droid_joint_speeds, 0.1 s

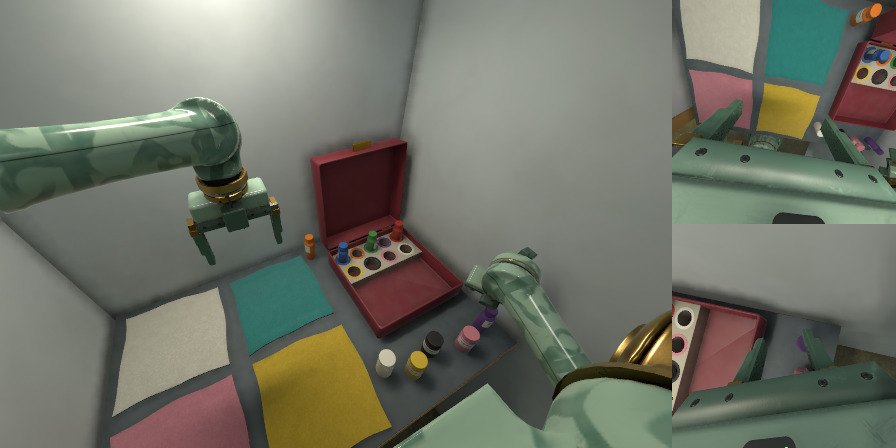R joints -20 22 28 121 39 -103 82, 279 -534 143, 25 -46 -85, -89 -46 -2, 50. L joints 104 3 -101 74 135 -100 100, 474 -27 355, 0 0 -100, 0 -100 0, 110. Torso joints 449. Camera 109 -36 697, 68 -32 -66, -43 -90 0

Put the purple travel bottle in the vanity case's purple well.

[-0.28, -0.04, 0.08, -0.05, -0.12, 0.41, -0.15, 0.54, 0.00, 0.00, 0.00, 0.02, 0.00, 0.00, 0.01, 0.00, 0.001]
